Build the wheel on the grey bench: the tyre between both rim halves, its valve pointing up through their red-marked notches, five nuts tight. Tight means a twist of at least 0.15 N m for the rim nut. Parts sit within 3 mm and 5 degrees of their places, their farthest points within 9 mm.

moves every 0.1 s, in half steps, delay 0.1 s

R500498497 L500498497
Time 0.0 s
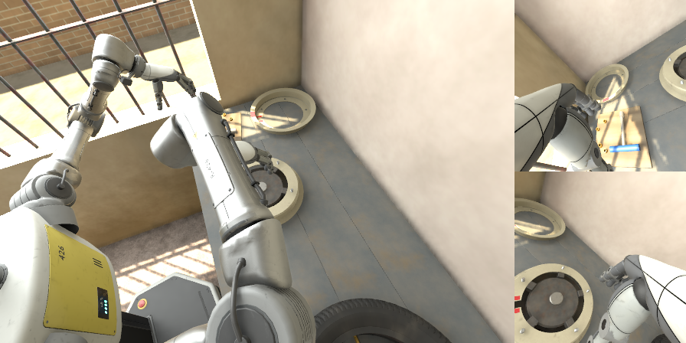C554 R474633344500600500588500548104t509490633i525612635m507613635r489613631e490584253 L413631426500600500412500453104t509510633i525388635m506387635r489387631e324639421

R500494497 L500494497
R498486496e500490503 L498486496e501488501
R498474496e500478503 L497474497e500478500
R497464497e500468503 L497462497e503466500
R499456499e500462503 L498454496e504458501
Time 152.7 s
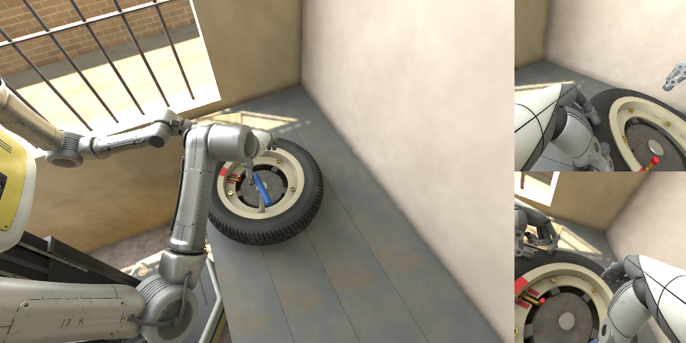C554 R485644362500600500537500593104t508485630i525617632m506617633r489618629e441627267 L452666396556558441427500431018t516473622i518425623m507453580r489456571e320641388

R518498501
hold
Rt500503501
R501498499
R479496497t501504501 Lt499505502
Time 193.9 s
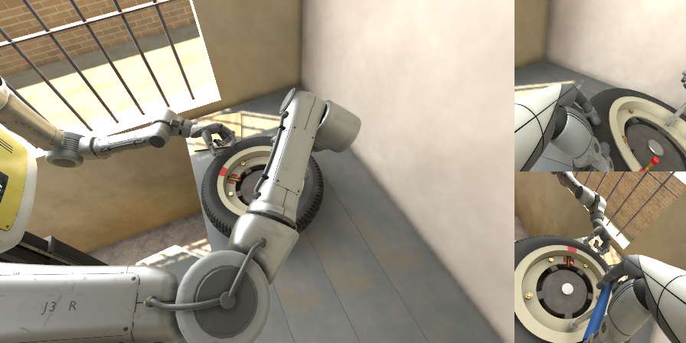C554 R504639354501600502437499577088t510499634i524594637m507611636r489601631e477582262 L452666396556559441427500431018t516473622i518425623m507453580r489456571e320641388

R509498505500504500500t497514501 Lt499504502
R507496495500504500500t497514501
R497496489500504500500t497514501
R487498488500504500500t497513501
R484498496500504500500t497513501
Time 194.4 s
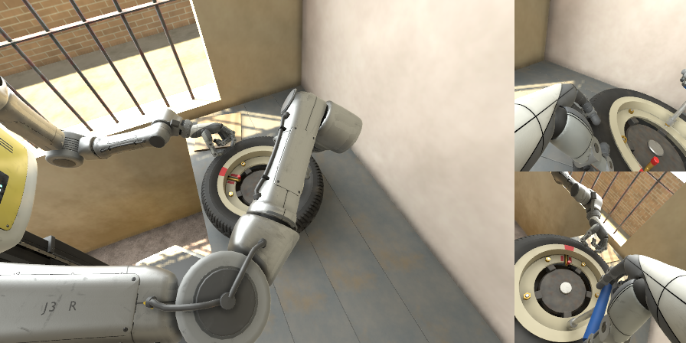C554 R504639354500600501440499580088t510499634i524594637m507612635r489601631e477582261 L452666396556559441427500431018t516473622i518425623m507453580r489456571e320641388

R495496512500504500500t497513501
R503498514t497513501
R504504501t497514500
R501504493t497514500
R500500494t497514501
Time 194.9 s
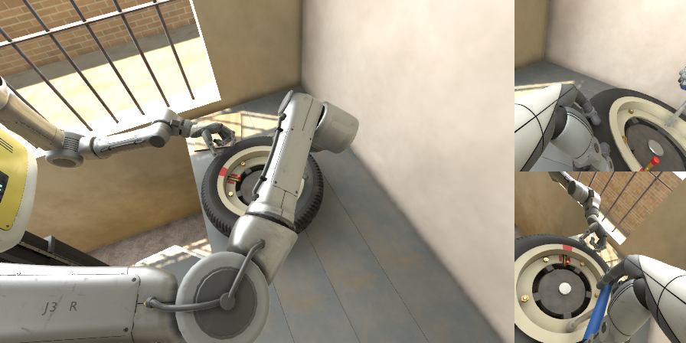C554 R505640354500600501441499581088t510499634i524594637m507611635r489601631e477583261 L452666396556559441427500431018t516473622i518425623m507453580r489456571e320641388

Rt497513501
Rt497513501
Rt497513501
R499502499t497513501
R499508499t497513501
R499510501t498507501m500493501
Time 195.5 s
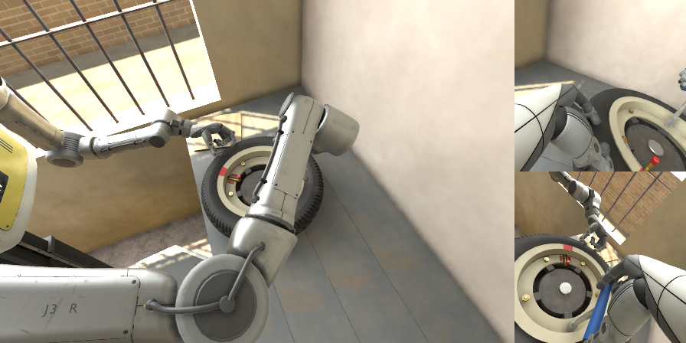C554 R505641354500600502441499581088t510499634i524594637m507611635r489601631e477583261 L452666396556559441427500431018t516473622i518425623m507453580r489456571e320641388

R495504506t500500499m500499500
R492500506t500499500i500501500m500501500r500501500
hold
Ri500502500m500501499r500502500
Rt500500501i500502500m500502499r500502500
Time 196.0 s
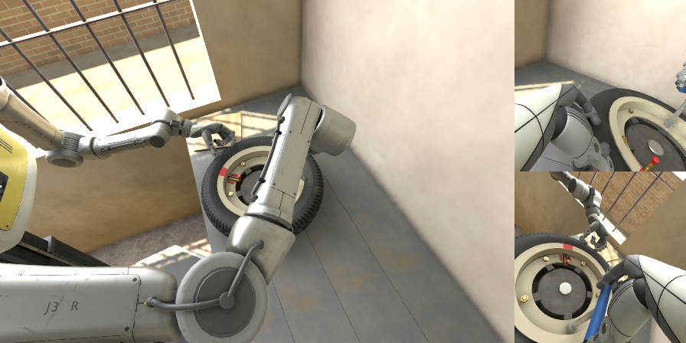C554 R504642355500600501441499581092t510496634i525595637m507613635r489602631e476584262 L452666396556559441427500431018t516473622i518425623m507453580r489456571e320641388

R507502507t499496500i500506501m500505498r500506500
R522508518t499490497i500515497m500508495r500511499
R515510531i500516495m499507496r500513498
R488508546499500499500i500515494m499503498
R475504536496512499500i500508498m499499501e495502517 Lt499504502
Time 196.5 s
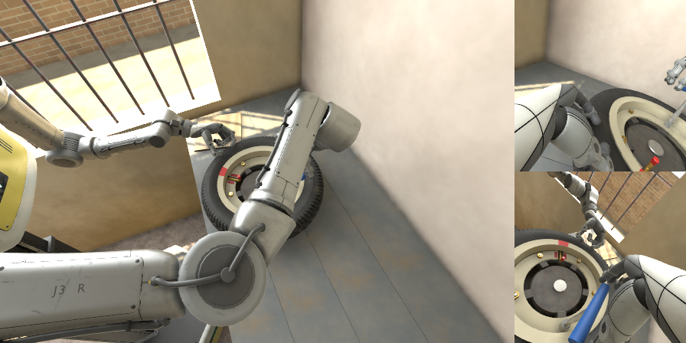C554 R506644362500600501441499581104t508486631i525614633m507621630r489616630e476584271 L452666396556559441427500431018t516474622i518425623m507453580r489456571e320641388

R482500508499534499500i500502500r500501499e501508466
R478500488501550499500m500497502
R457500488503552500500i500499500
R447500513501552501500m500498501
R457500553501552501500
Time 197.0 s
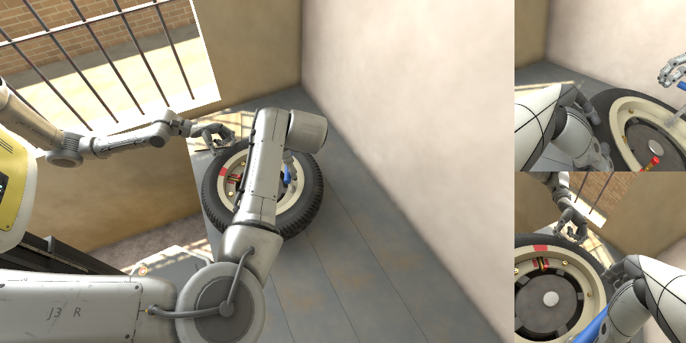C554 R497644364500600500479501598104t508485631i525616633m506618633r489617629e474589258 L452666396556559441427500431018t516473622i518425623m507453580r489456571e320641388

R490500578503552500500t500501500
R533498585501554499500 Lt499505502
R573498565501554499500
R602498528501552499500t500502500
R600500483501540499500t500502500
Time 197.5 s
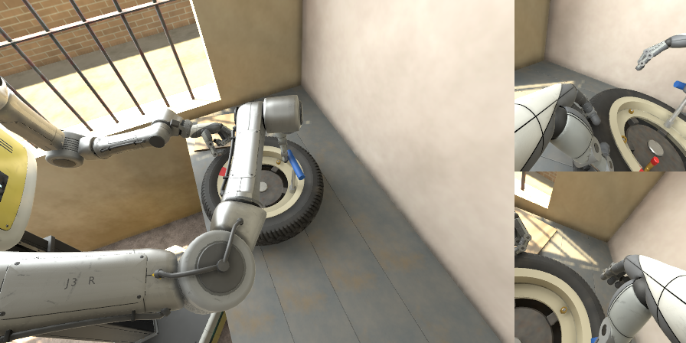C554 R509644381499600500529500596104t508485630i525617633m506617633r489617629e471592274 L452666396556558441427500431018t516474622i518425623m507453580r489456571e320641388

R576498445500520497500
R534498422
R487498417
R448500438t500499500
R424500473
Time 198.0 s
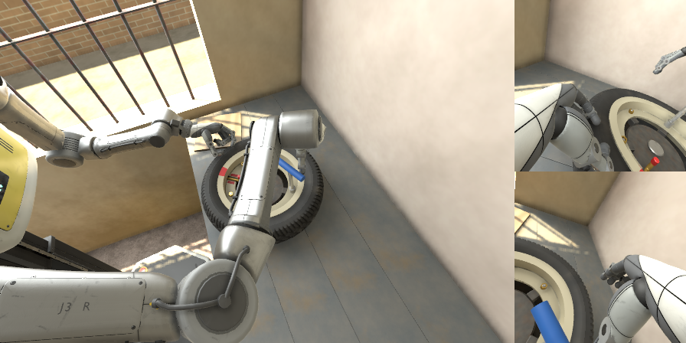C554 R513644364501600500537499593104t509488631i525617633m506617633r489617629e471595259 L452666396556559441427500431018t516473622i518425623m507453580r489456571e320641388

R421500517t500498500
R441502558t500498500
R478500577
R520498578
R554498553
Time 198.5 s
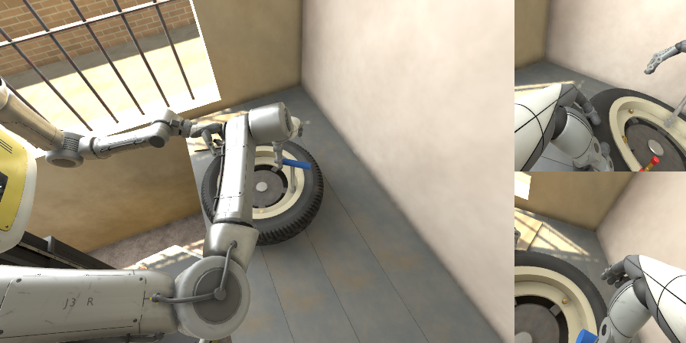C554 R504644378500600499537500593104t508484630i525617633m506617633r489617629e469597270 L452666396556558441427500431018t516473622i518425623m507453580r489456571e320641388

R577498517
R574498473
R554498436t500502500e517484455
R515498419t500501500
R471498422
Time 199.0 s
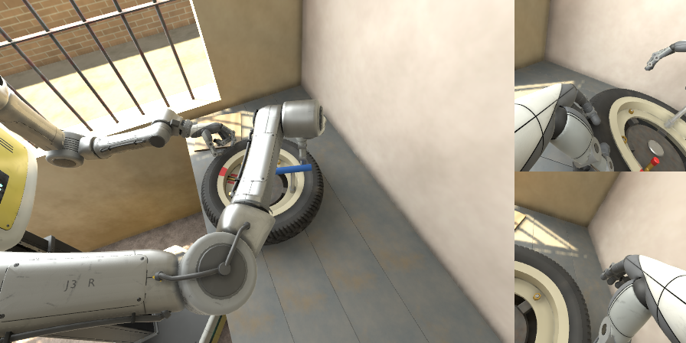C554 R518644370500600500537500593104t509487631i525617633m506617633r489617629e472592266 L452666396556558441427500431019t516474622i518425623m507453580r489456571e320641388

R439500449
R419500488
R425500531t500498499
R449500567
R490500581t500499500
